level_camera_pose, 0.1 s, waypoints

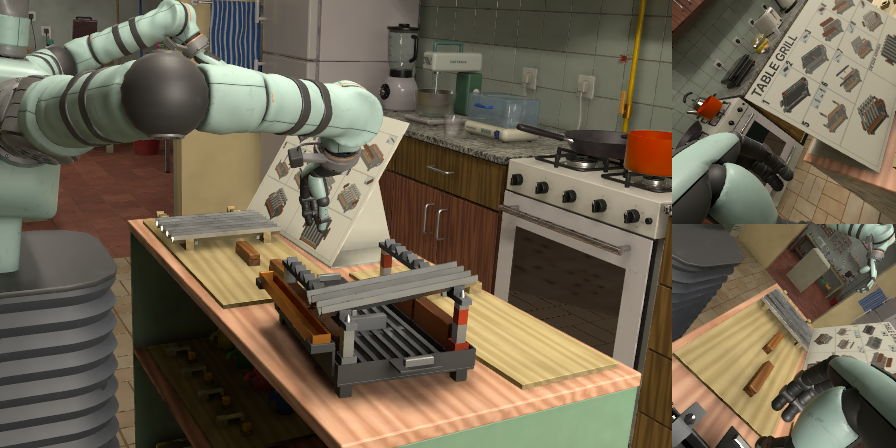R -15 312 1137, 5 100 4, -37 -2 93, 24, tips 12 21 104, 18 58 105, 3 58 105. L -255 223 1797, 0 100 -1, -100 0 -2, 40, tips 13 -13 104, 18 -65 105, 3 -66 105. Base. Camera 1340, 1 27 96, 100 -4 0
R496578534505600504463498593024t500500500i500500500m500500500 L436556699500600499400500498040t500500500i500500500m500500500 B500500500

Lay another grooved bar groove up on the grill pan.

R484581557507600506466496594023 L436556699501600499400501497040 B500501500
